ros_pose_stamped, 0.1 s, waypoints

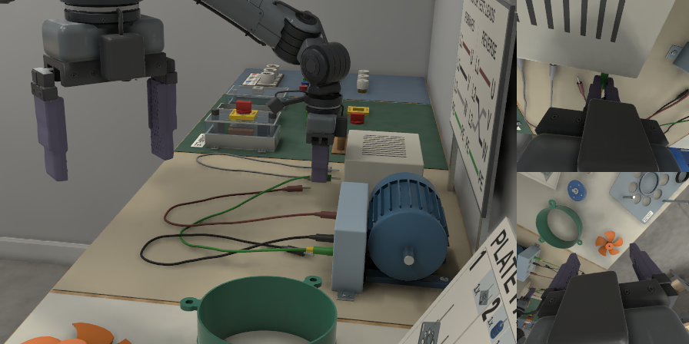R 340 -280 302, 0 0 -100, -42 -91 0, 94. L 262 374 58, 0 0 -100, 35 -94 0, 11. Base. Camera 754 -745 513, -46 82 -35, 87 49 1
right_pose: {position: {x: 0.3400, y: -0.2803, z: 0.3022}, orientation: {x: 0.976, y: -0.217, z: 0.000, w: 0.001}}
right_gripper: {position: 0.0940}
left_pose: {position: {x: 0.2620, y: 0.3743, z: 0.0577}, orientation: {x: 0.984, y: 0.176, z: -0.001, w: 0.001}}
left_gripper: {position: 0.0108}
base: {forward: 0.0000, left: 0.0000, turn_left: 0.000}

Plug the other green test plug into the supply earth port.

right_pose: {position: {x: 0.3403, y: -0.2806, z: 0.3016}, orientation: {x: 0.978, y: -0.210, z: -0.001, w: 0.000}}
left_pose: {position: {x: 0.2751, y: 0.3782, z: 0.0581}, orientation: {x: 0.984, y: 0.176, z: -0.001, w: 0.001}}
left_gripper: {position: 0.0000}
base: {forward: 0.0001, left: 0.0000, turn_left: 0.000}
